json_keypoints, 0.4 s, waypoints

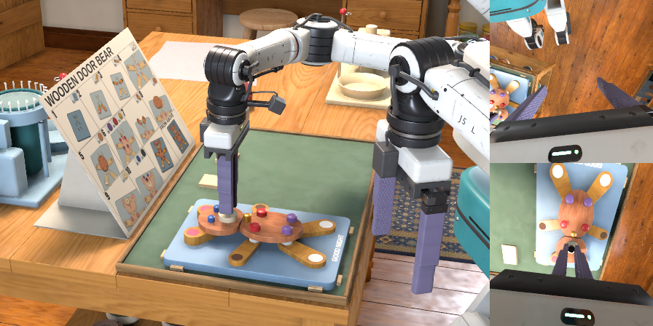R 506 -226 884, -1 0 -100, 45 90 0, 15. L 357 178 1020, 0 0 -100, 0 100 0, 128. Camera 750 1000 1601, -19 -87 -45, -98 21 1
{"right": {"points": [506.5, -226.7, 1004.4, 498.0, -242.1, 884.3, 513.8, -210.3, 884.4]}, "left": {"points": [357.1, 178.4, 1140.4, 356.9, 252.4, 1020.4, 357.1, 104.4, 1020.3]}}

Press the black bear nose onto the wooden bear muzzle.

{"right": {"points": [506.6, -226.5, 997.0, 501.6, -235.0, 877.0, 510.5, -217.1, 877.0]}}
